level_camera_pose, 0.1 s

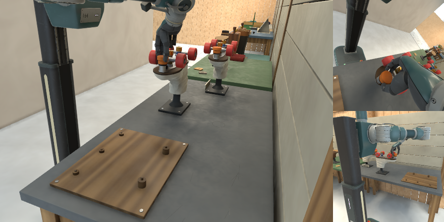R -4 178 908, 1 100 0, -31 0 95, 39, tips 15 20 124, 24 74 126, 6 74 125, -10 40 66, -22 39 59. Base. Camera 1199, 2 40 92, 100 -5 0
R499544477501600500469500595039t500500500i500500500m500500500r500500500l500500500 B500500500

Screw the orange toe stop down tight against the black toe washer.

R499544477501600500475501597022t500501500i500495500m500495500r500500499
